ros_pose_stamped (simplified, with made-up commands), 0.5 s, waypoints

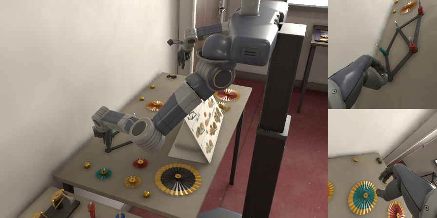R 446 -479 1004, 0 0 -100, 55 -84 0, 27, tips 15 26 124, 24 68 125, 6 68 125, -10 40 66, -21 39 59. L 566 152 847, 0 0 -100, -64 77 0, 9, tips 15 -34 124, 23 -58 125, 7 -58 125, -10 -43 56, -22 -42 51. Base. Camera -148 1169 1735, 34 -79 -50, -92 -39 0
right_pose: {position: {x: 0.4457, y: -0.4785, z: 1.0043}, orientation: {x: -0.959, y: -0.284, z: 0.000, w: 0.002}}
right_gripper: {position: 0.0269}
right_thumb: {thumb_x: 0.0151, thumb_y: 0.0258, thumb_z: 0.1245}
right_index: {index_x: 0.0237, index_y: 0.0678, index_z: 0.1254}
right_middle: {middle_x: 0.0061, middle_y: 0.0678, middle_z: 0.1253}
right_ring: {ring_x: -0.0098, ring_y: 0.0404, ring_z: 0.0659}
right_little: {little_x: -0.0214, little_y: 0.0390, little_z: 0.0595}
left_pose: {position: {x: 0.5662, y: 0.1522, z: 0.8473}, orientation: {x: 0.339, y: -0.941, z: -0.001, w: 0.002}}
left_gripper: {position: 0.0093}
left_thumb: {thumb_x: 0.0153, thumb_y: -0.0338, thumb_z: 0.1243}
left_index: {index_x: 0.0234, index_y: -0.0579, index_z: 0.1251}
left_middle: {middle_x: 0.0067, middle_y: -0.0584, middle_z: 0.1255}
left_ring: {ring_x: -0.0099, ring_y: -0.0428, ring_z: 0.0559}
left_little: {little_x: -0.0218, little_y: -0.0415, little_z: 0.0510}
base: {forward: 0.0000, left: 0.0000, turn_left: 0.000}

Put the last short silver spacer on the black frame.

right_pose: {position: {x: 0.4457, y: -0.4783, z: 1.0044}, orientation: {x: -0.959, y: -0.284, z: 0.000, w: 0.002}}
right_gripper: {position: 0.0274}
right_thumb: {thumb_x: 0.0144, thumb_y: 0.0256, thumb_z: 0.1245}
right_index: {index_x: 0.0237, index_y: 0.0676, index_z: 0.1254}
right_middle: {middle_x: 0.0060, middle_y: 0.0671, middle_z: 0.1253}
right_ring: {ring_x: -0.0099, ring_y: 0.0404, ring_z: 0.0651}
right_little: {little_x: -0.0208, little_y: 0.0392, little_z: 0.0589}
left_pose: {position: {x: 0.5656, y: 0.1518, z: 0.8339}, orientation: {x: 0.339, y: -0.941, z: 0.002, w: -0.002}}
left_gripper: {position: 0.0000}
left_thumb: {thumb_x: 0.0165, thumb_y: -0.0448, thumb_z: 0.1211}
left_index: {index_x: 0.0226, index_y: -0.0523, index_z: 0.1233}
left_middle: {middle_x: 0.0063, middle_y: -0.0531, middle_z: 0.1232}
left_ring: {ring_x: -0.0102, ring_y: -0.0423, ring_z: 0.0560}
left_little: {little_x: -0.0214, little_y: -0.0415, little_z: 0.0509}
base: {forward: 0.0001, left: -0.0003, turn_left: 0.000}
